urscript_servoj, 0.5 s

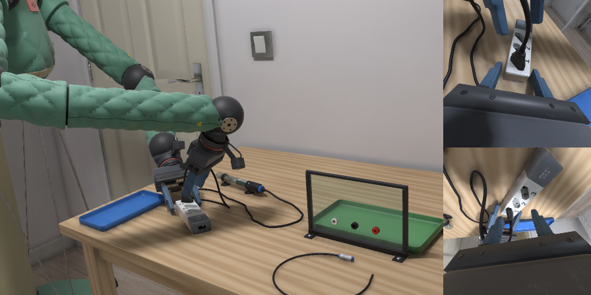R joints 13 64 -26 87 85 -100 43, 565 -631 81, -41 29 -86, -58 -82 0, 58. L joints 47 -14 -98 65 -147 21 20, 541 -579 18, 15 -83 -54, -98 -18 0, 61. Torso joints 857. Camera 502 -1774 494, 12 96 -27, 98 -15 -10
servoj([0.2281, 1.1218, -0.4601, 1.5183, 1.4881, -1.7430, 0.7578]) # right
rq_move(122) # right
servoj([0.8205, -0.2381, -1.7019, 1.1410, -2.5702, 0.3622, 0.3435]) # left
rq_move(114) # left
set_torso([0.857])

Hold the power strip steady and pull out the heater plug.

servoj([0.2136, 1.1190, -0.4618, 1.5525, 1.4815, -1.7311, 0.7854]) # right
rq_move(189) # right
servoj([0.8190, -0.2379, -1.7012, 1.1419, -2.5715, 0.3640, 0.3440]) # left
rq_move(206) # left
